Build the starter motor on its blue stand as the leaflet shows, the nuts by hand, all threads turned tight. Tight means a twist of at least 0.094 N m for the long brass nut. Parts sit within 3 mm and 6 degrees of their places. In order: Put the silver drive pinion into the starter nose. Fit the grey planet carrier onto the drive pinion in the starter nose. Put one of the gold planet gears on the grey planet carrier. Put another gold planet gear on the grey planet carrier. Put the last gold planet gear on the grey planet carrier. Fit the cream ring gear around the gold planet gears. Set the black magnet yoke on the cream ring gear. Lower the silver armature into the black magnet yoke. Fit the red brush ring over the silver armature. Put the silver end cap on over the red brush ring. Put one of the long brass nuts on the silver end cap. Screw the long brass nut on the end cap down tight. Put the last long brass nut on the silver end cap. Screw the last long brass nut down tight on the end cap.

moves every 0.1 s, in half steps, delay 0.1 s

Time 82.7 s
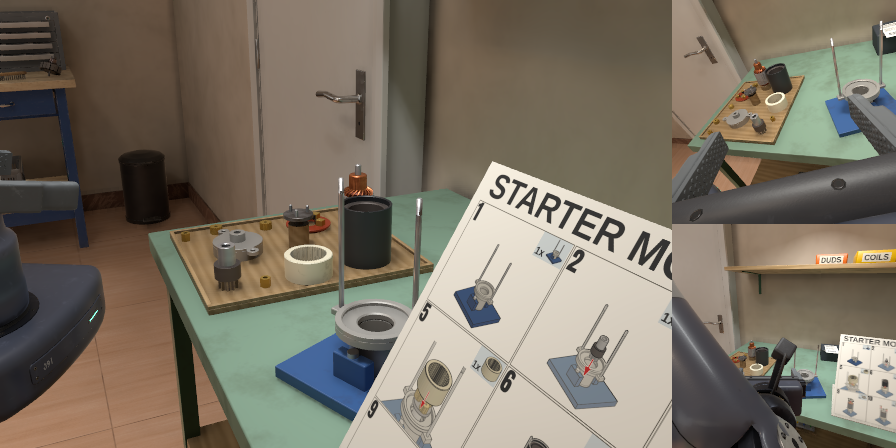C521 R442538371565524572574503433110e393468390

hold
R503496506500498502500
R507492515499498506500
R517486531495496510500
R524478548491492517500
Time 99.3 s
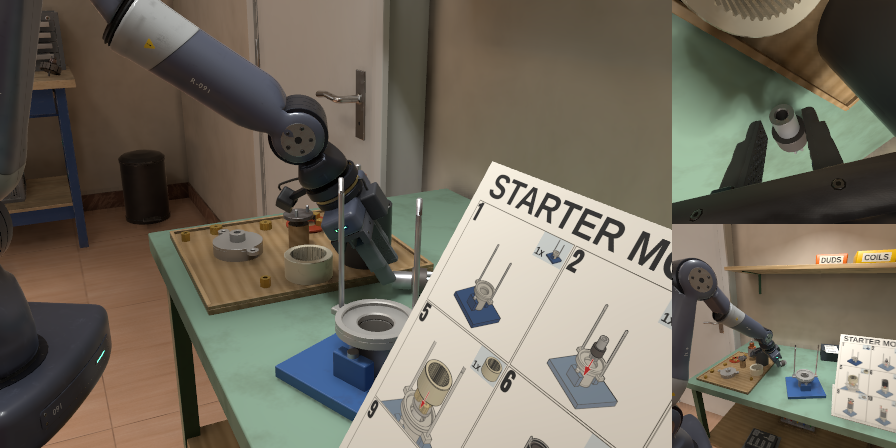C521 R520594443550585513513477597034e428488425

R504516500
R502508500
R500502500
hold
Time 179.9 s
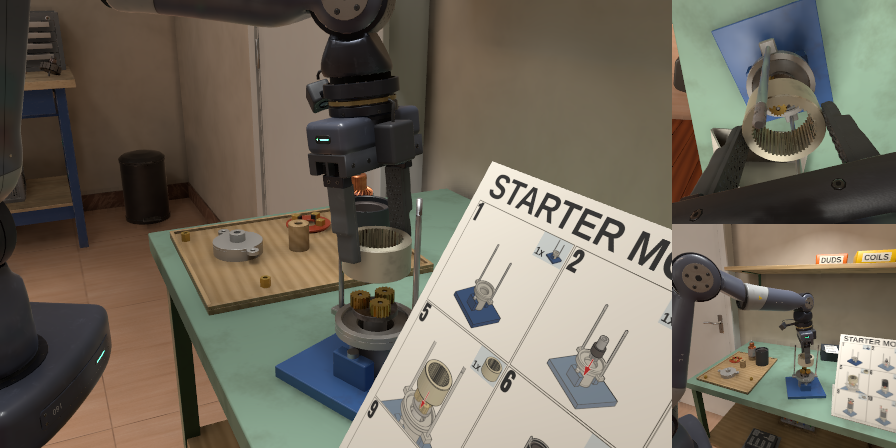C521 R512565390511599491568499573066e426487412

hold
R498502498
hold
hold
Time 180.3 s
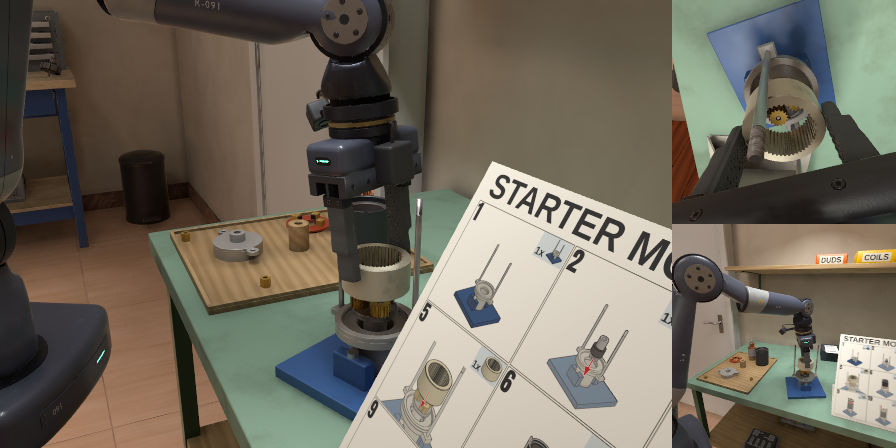C521 R512567390511599491568499574066e426488412

hold
R500502500
R500504500
R498508500
R498508500
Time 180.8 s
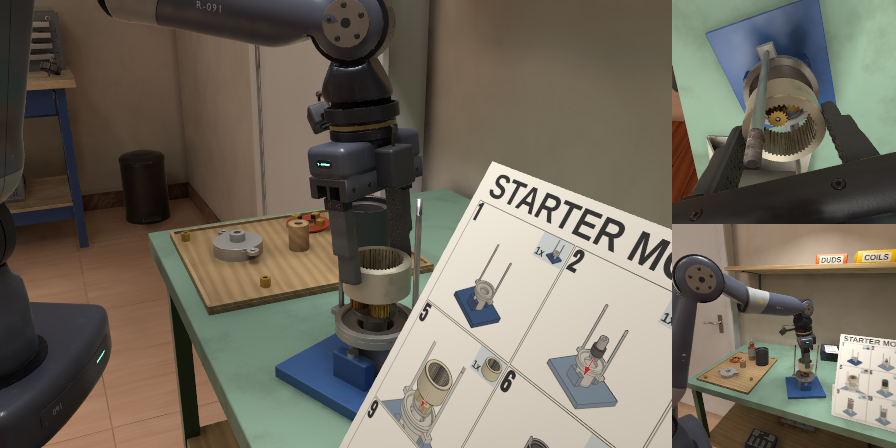C521 R512568390511599491568499573066e426488412

R498510498
R498510498
R498510500
R500508500
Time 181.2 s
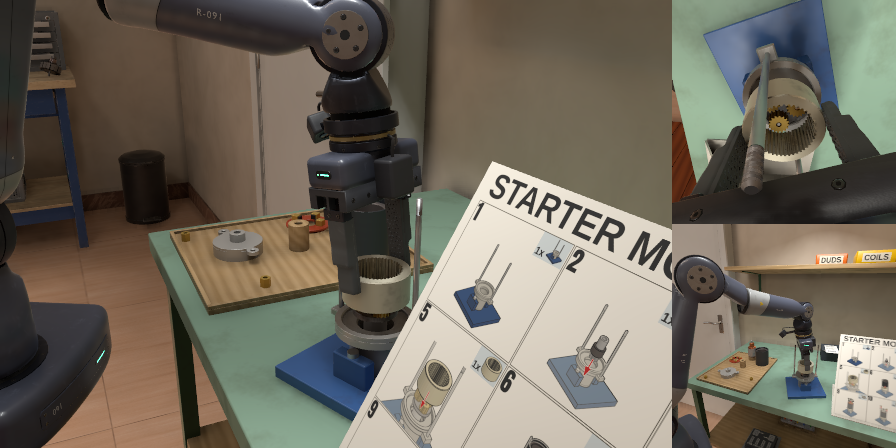C521 R512571390511599491568499573066e427488411

R500508500
R498510500
R498510500
R498510500
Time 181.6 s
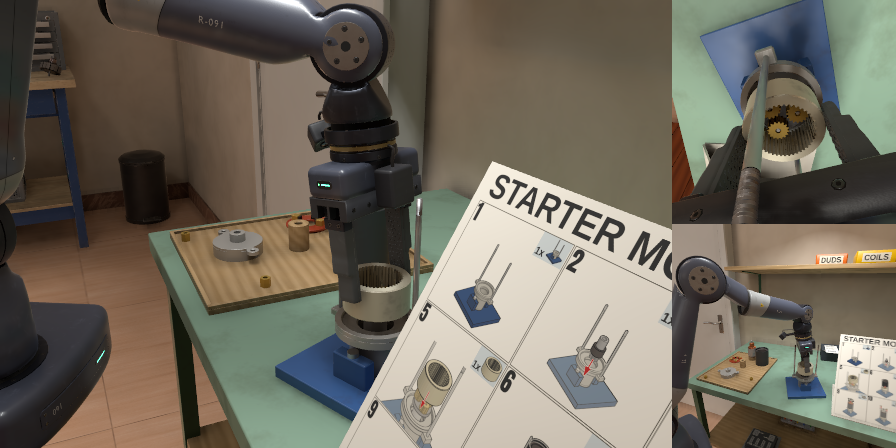C521 R512573390511599491568499573066e427488411

R498510500
R498510498
R498510498
R498510500
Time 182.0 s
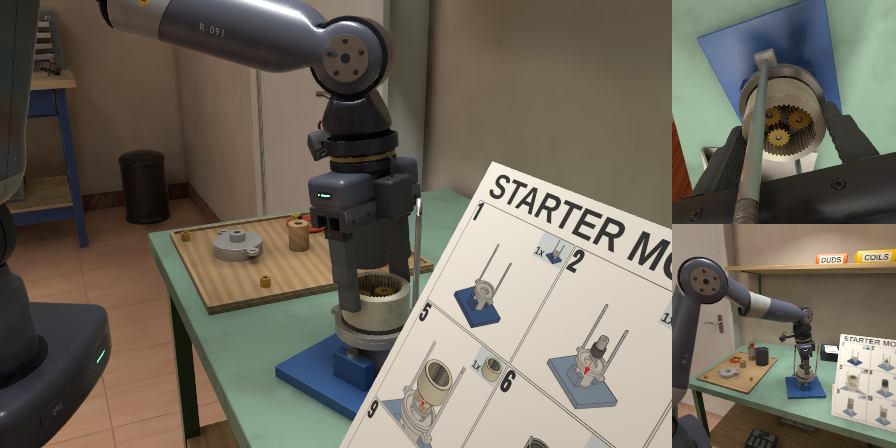C521 R512575390511599491568499574066e428489411

R500510500
R500510500
hold
R498504500
R498498500
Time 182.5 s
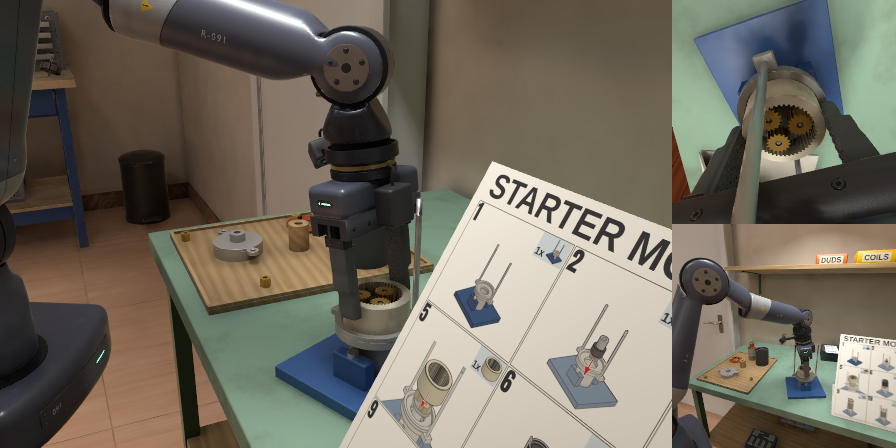C521 R512577390511599491568499573066e429489411

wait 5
R498500500500500500510
hold
hold
hold
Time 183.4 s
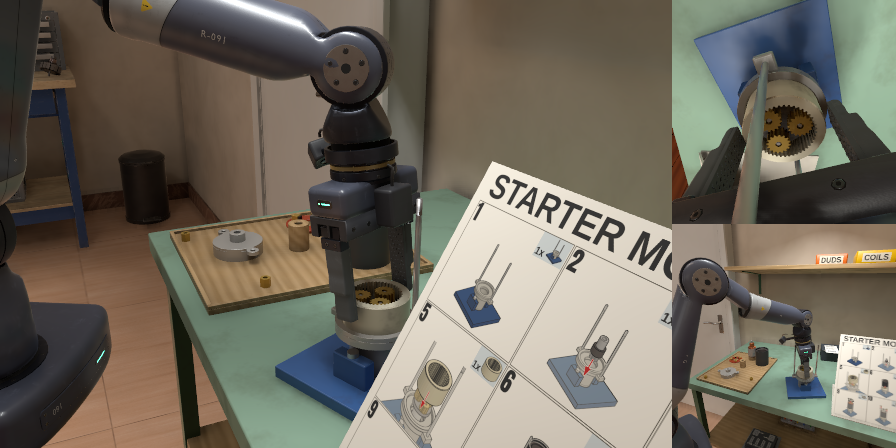C521 R512577390511599491568499574076e429489411

R498494498
R498486498
R498476500
R500466500
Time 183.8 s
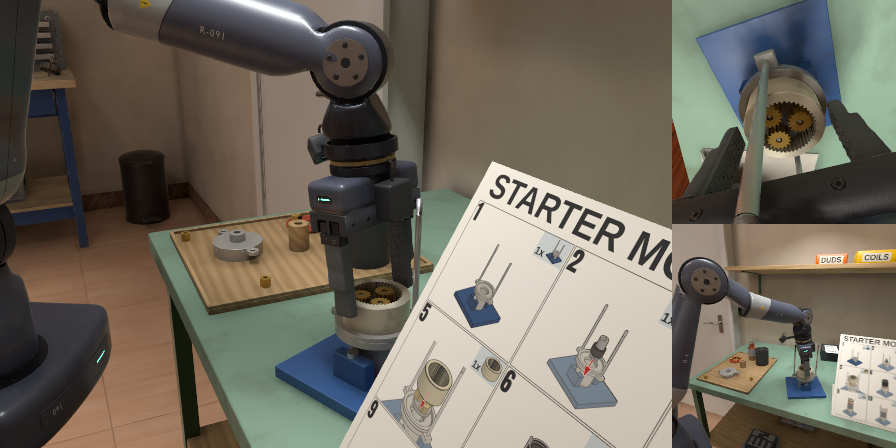C521 R512575390511599491568499573076e428489411

R500464500
R498472500
R498482500
hold
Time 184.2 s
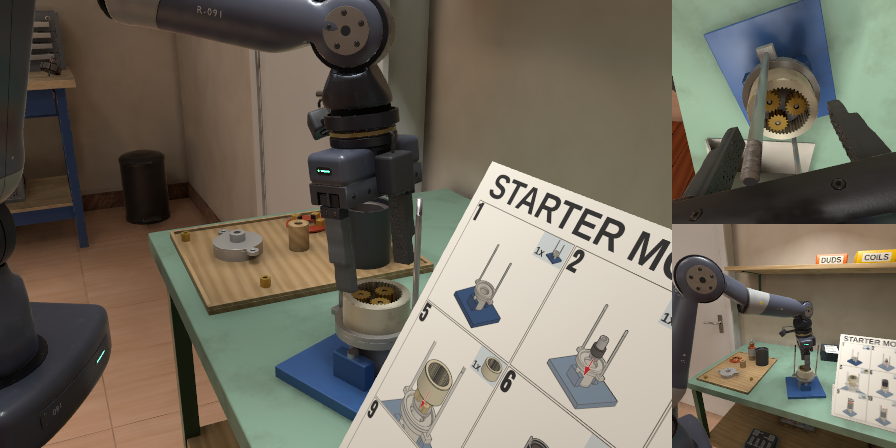C521 R512569390511599491568499573076e426488412

hold
hold
R506496501502504498500
R517488507503510494503
R531478513507520491500
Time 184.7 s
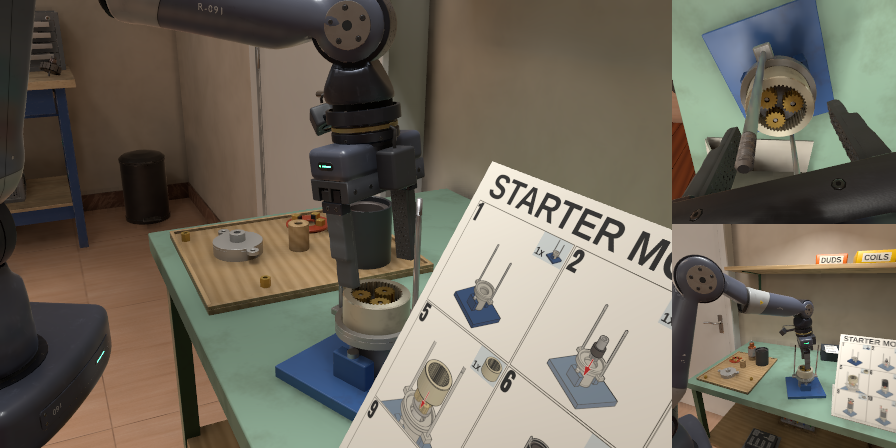C521 R513568391512599492569498572076e426488412

R546470520511528487500
R556466525513534485500
R563462529517540484500
R561462531519542484500
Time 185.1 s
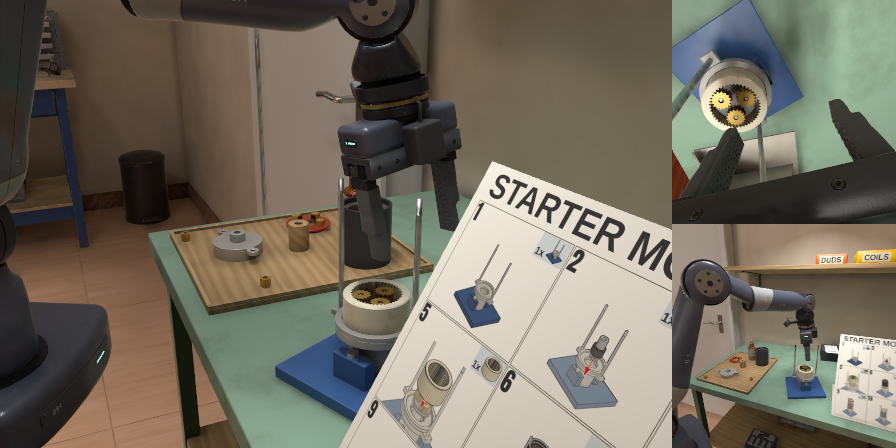C521 R524561396520598497583485554079e430489412

R551466536521540486503
R530478548523540486500
R509492555525540486504
R486504567527538488500
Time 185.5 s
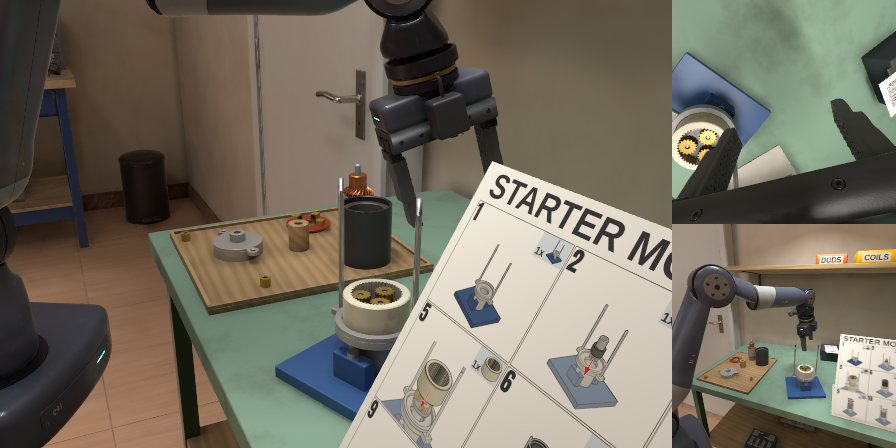C521 R533556405530595505593470522084e433491413

R468512573529536491500
R459518578532536493500
R459518578534536493503
R459518580536534495500
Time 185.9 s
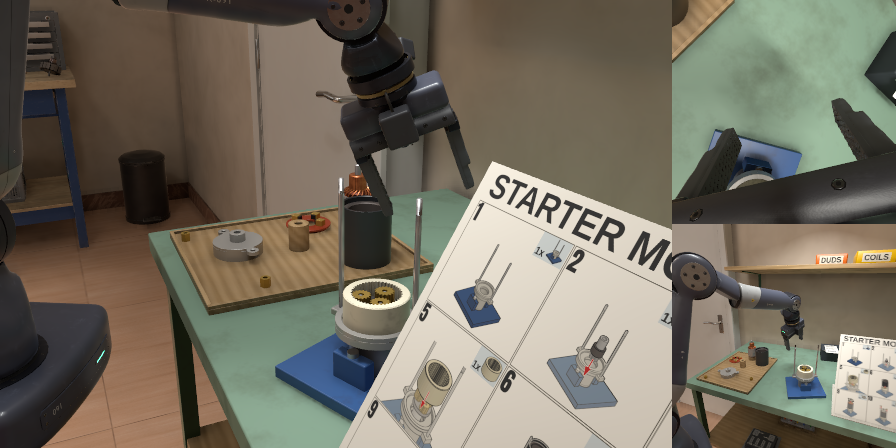C521 R527559421539591516592463488087e424486417

R459520578536532499500
R459520578536530503500
R459518578537528505503
R459518580539526507500
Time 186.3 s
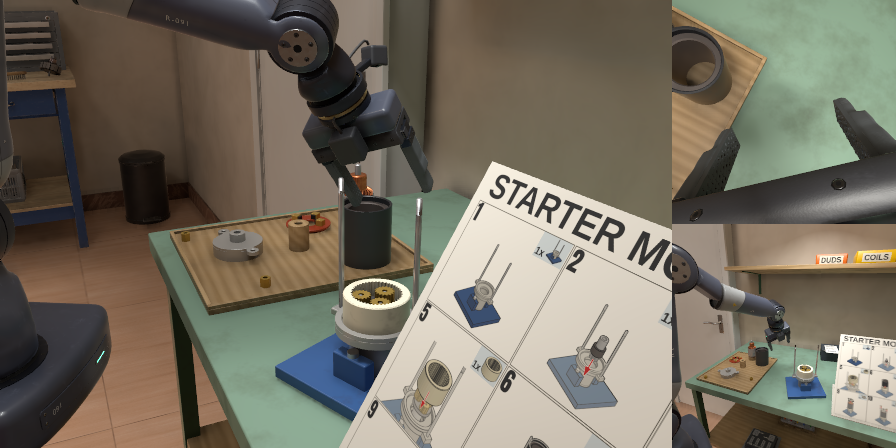C521 R518563438545584530585470457090e415483420

R459518578539524509500
R462516572537522509500
R467514561533518509500
R476510542523512508500
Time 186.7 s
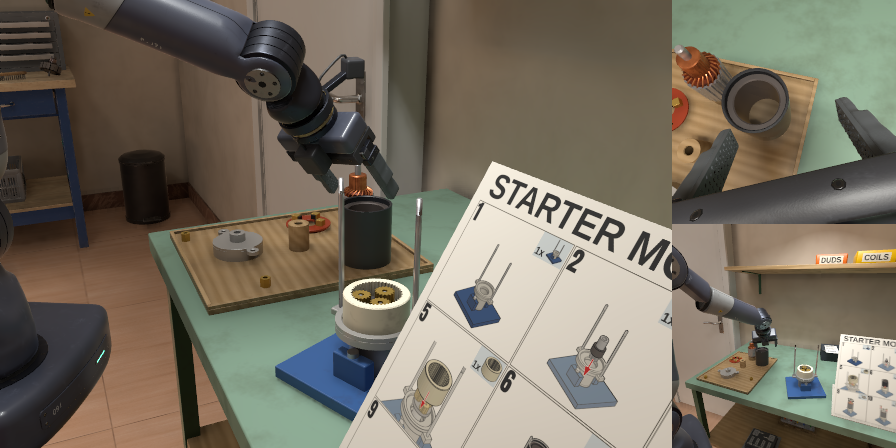C521 R509568456547576545576493435090e409481422

R484506527515508507500
R491502513
R496500502
hold
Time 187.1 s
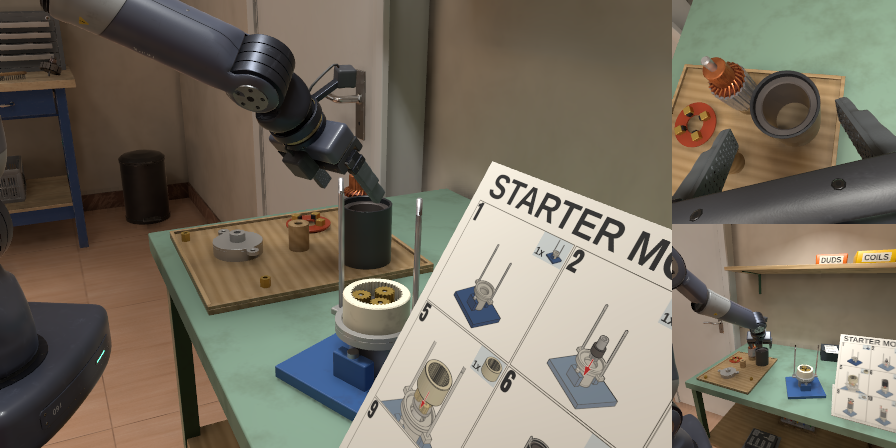C521 R507569460546574548573499432090e409481422

hold
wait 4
R504504502
R506510505
R511518511
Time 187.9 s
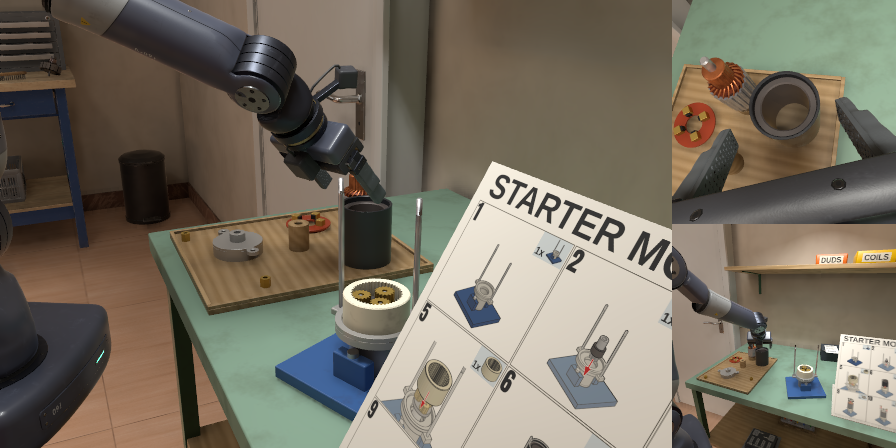C521 R507570460546574548573499432090e409481422

R513524515502500500500
R516526517
R517528517500500500497
R515524515
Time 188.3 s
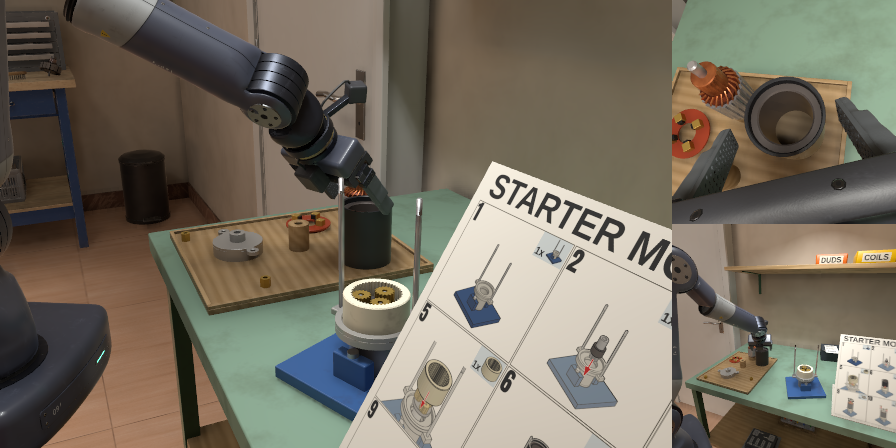C521 R510575464546574549573500432090e415483424

R511518513
R507510507
R502506504
hold
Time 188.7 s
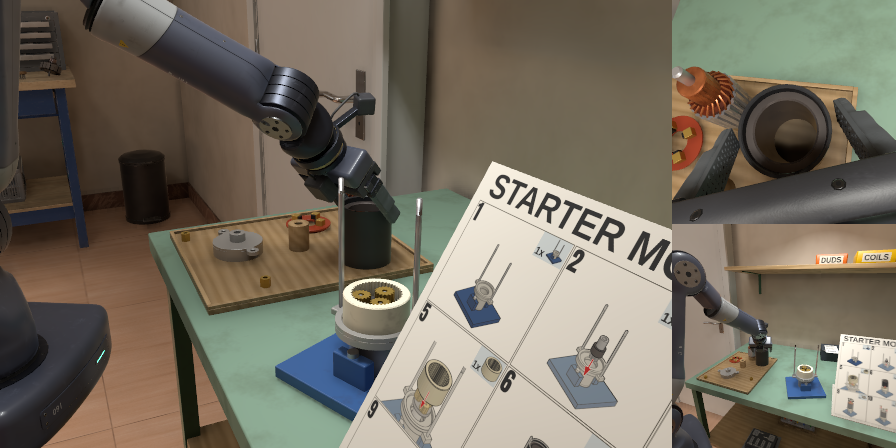C521 R513579466546574549573499432087e420485425

R498500498500500500497
R500498498500500500460
R500498498500500500460
R498498498502500500460
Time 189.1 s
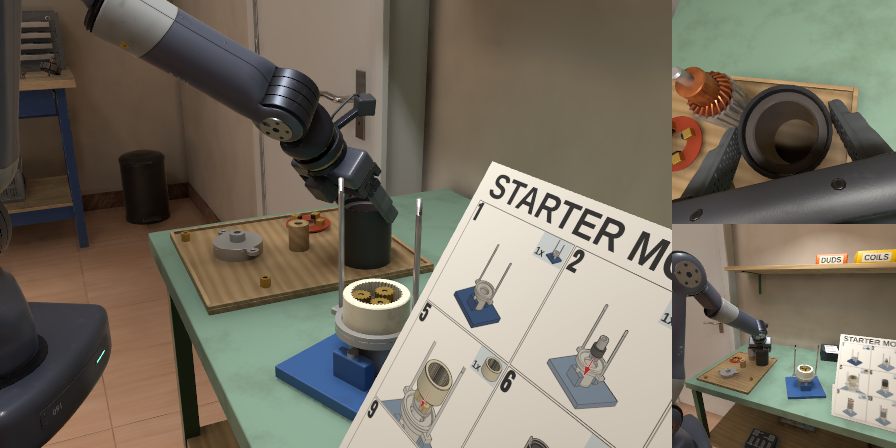C521 R513579467546574549573499432076e420485425

R498500498502500500490
R498500500500500500490
R498500500500500500490
hold
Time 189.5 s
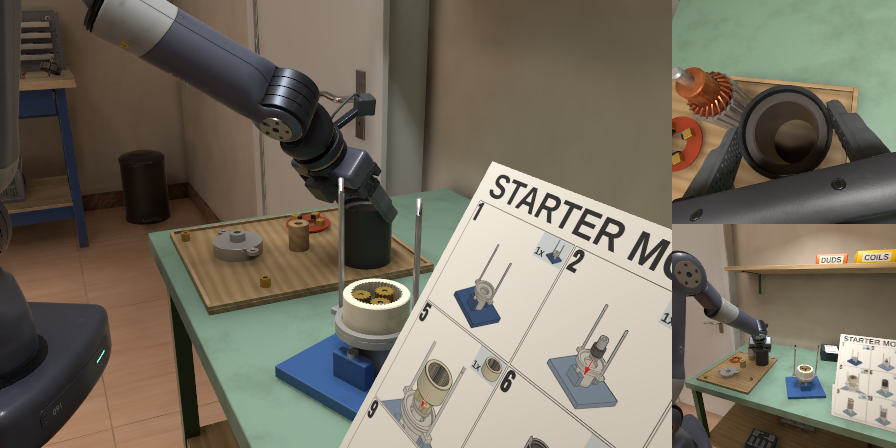C521 R513579467546574549573499432076e420485425

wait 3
R498492498
R498482498
R500462496
R501442492500502498500
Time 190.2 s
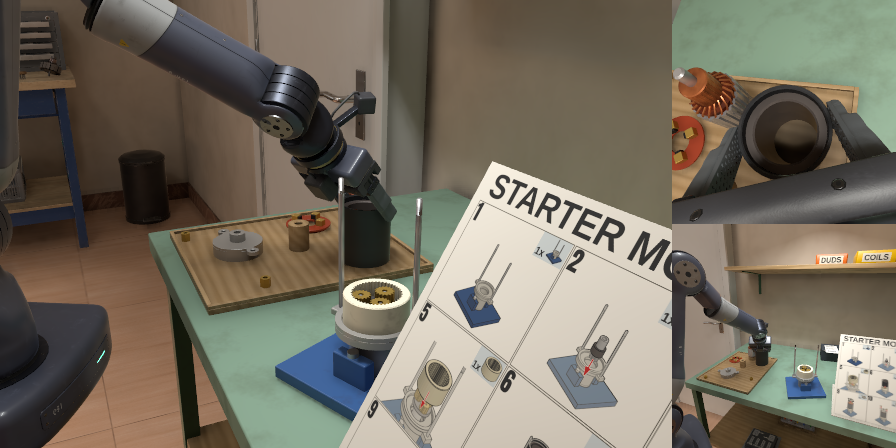C521 R513577467545575549573500432076e419485425

R498424480502506498500
R499416468502510498500
R500412454500516498500
R501412444500520498500
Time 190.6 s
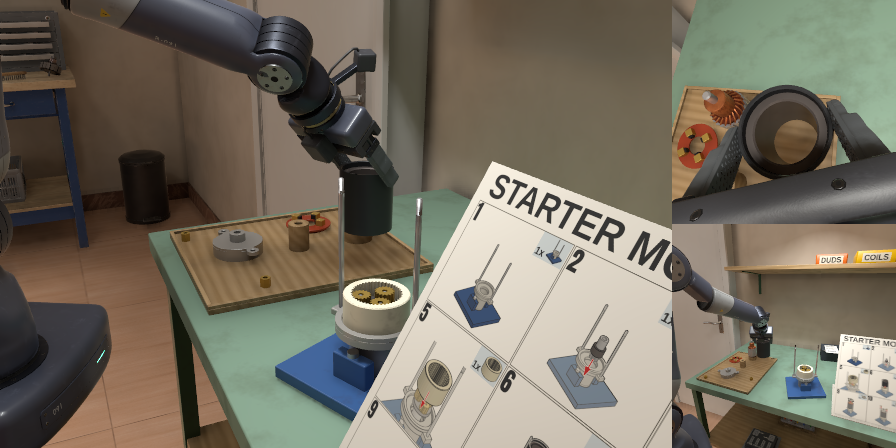C521 R513562462548575546570500428076e411482423

R500410436502524498500
R500408432502526498500
R500408432502524498500
R500410432502524498500
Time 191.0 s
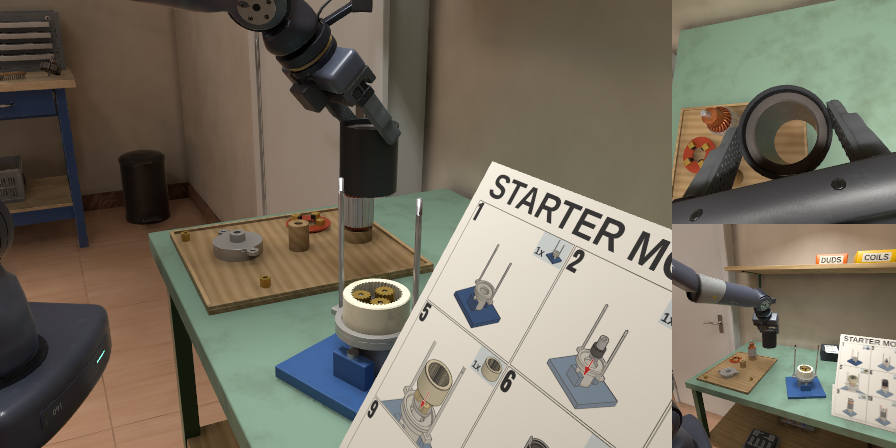C521 R513542446556574536554500416076e398480420

R500410432500526498500
R500412432500526498500
R500424426502528498500
R501442418502528498500
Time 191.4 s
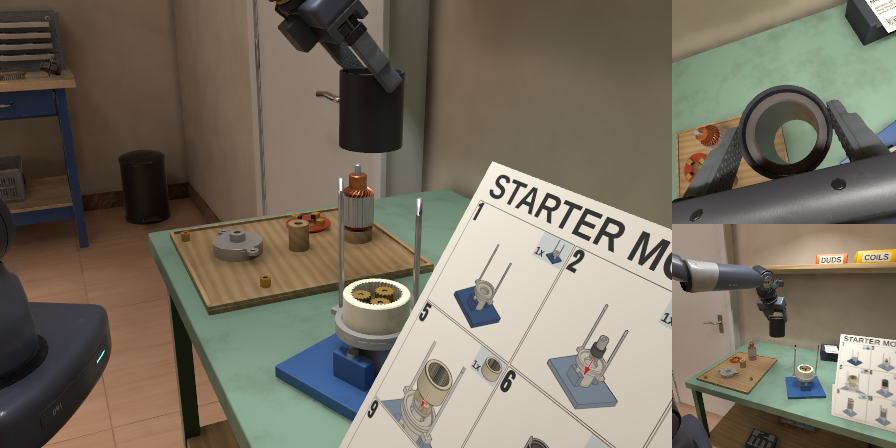C521 R514525431562574524536500407076e393479419

R500466408500530498500
R500486402500532498500
R499502394500534498500
R497510392500534500500
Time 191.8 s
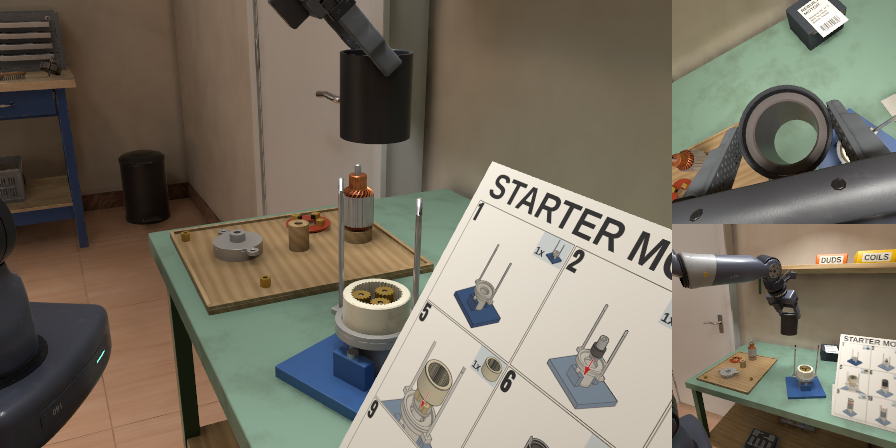C521 R514521410567574509513500401076e392479419

R498512402500532500500
R497510414500528498500
R497506438500520498500
R497502462500512500500
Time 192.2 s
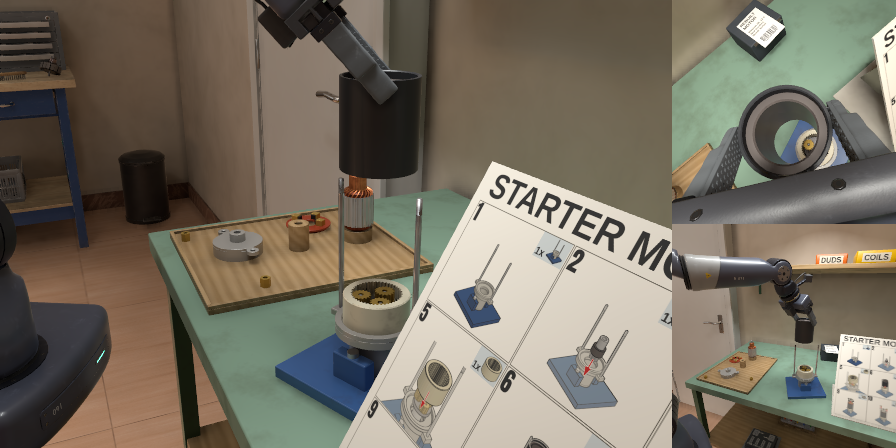C521 R514524393567574496494500400076e393479418

R498498482
hold
hold
R498494500500500498500
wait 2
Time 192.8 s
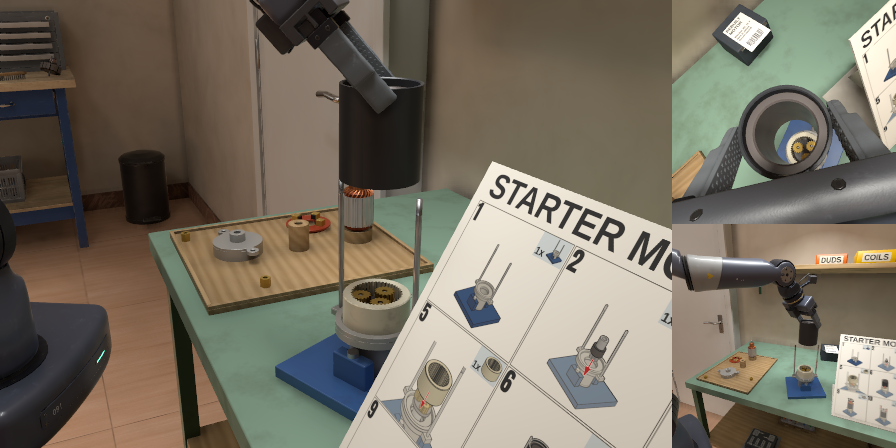C521 R514525390567574494491500400076e394479418

R496500500
R496508500
R498522502
R498536502
R498546500
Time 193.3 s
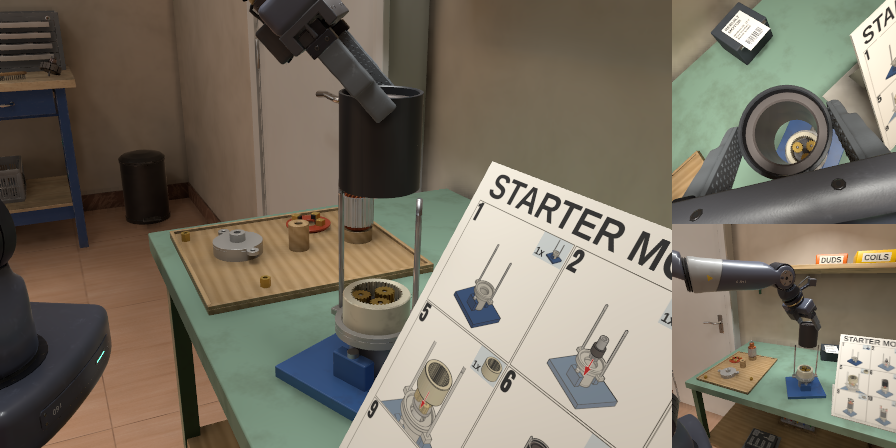C521 R514528390567574494491500400076e394479418

R496550500
R496556500
R496556500
R498552498
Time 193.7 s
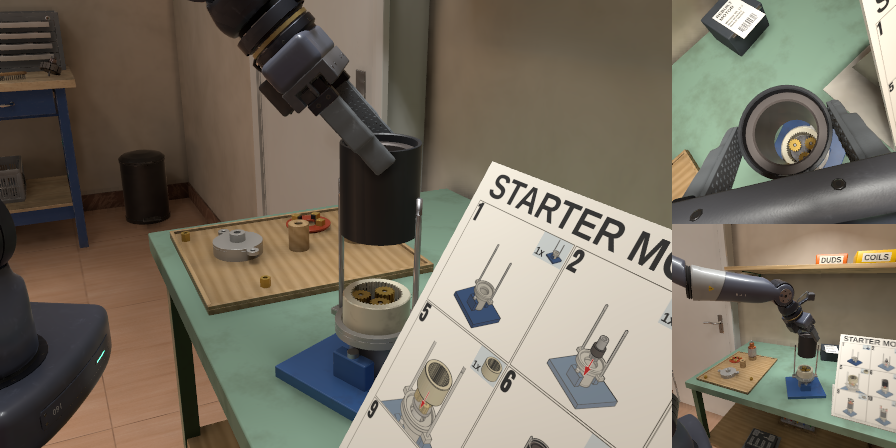C521 R514540390567574494491500400076e396479417

R496546498
R496534500
R496518500
R498506500
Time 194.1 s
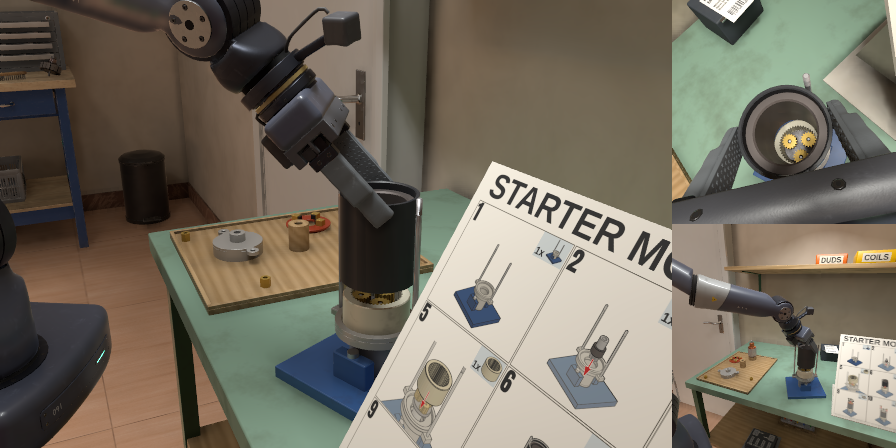C521 R514551390567574494491500400076e399480416

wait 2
R496494500
hold
R496498500498500498500
R496502500
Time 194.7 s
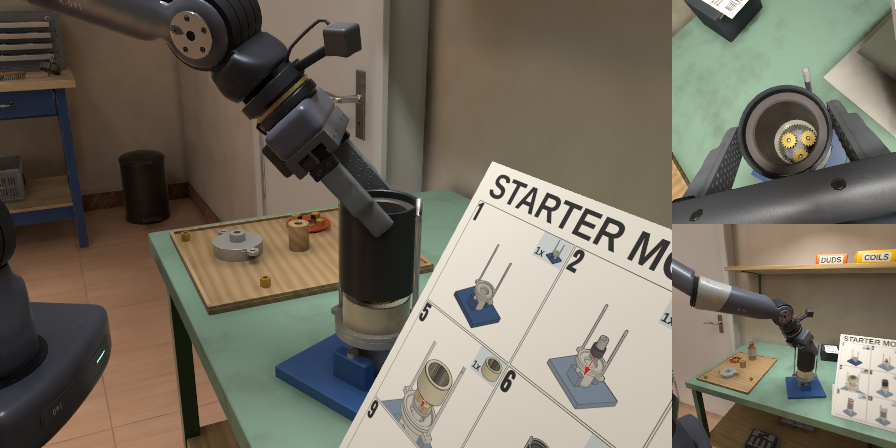C521 R514553390567574494491500400076e399480416

R496504500
R498506500
R498506498
R498506500
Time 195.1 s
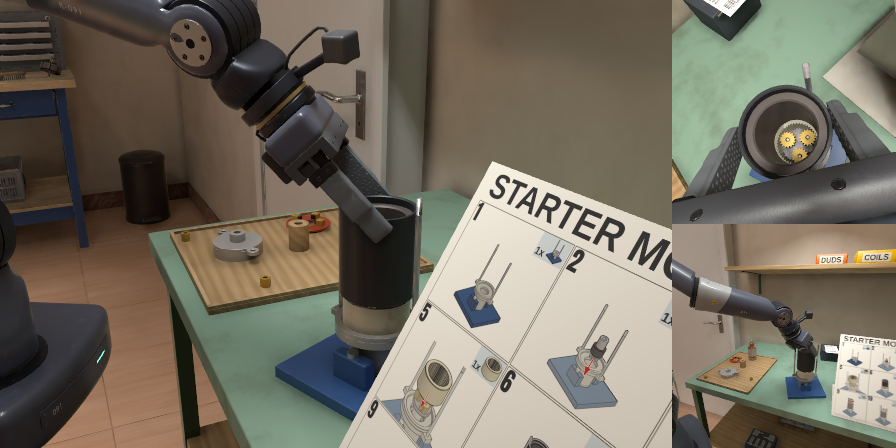C521 R514555390567574493491499400076e400480416

R496504500
R496506500
R498506498
R498504498
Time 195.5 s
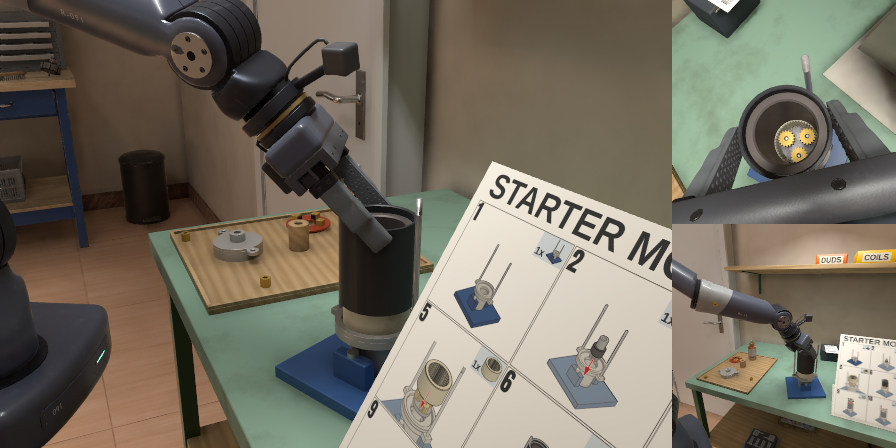C521 R514557390567574493491499400076e400480416

R498496500
hold
hold
hold
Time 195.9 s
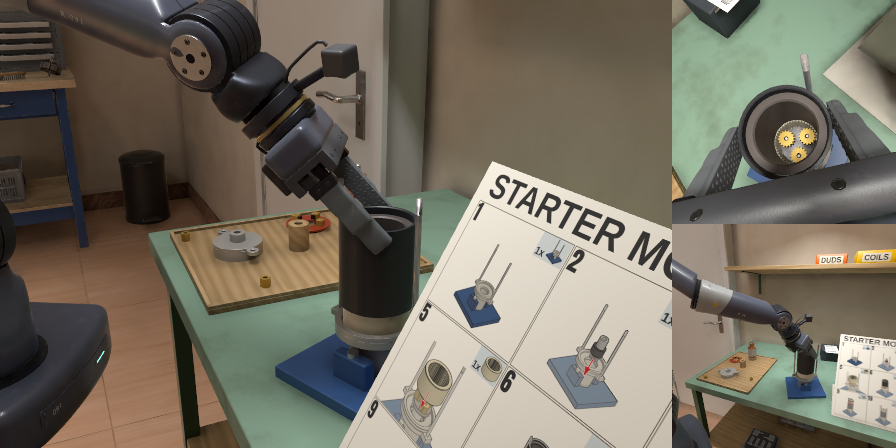C521 R514557390567574493491499400076e400480416

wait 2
R498500500500500500510
R498500498500500500509
R498500498
hold
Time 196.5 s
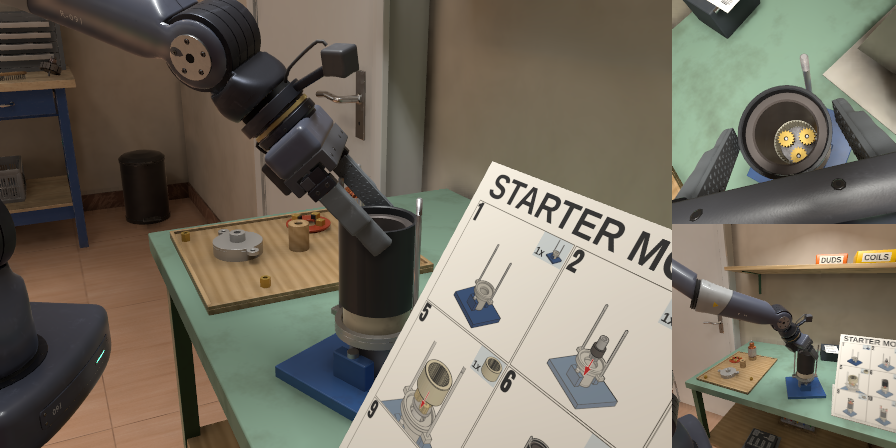C521 R514557390567574493491499400085e400480416

hold
R496496500
R490490501
R482480502
R474472502
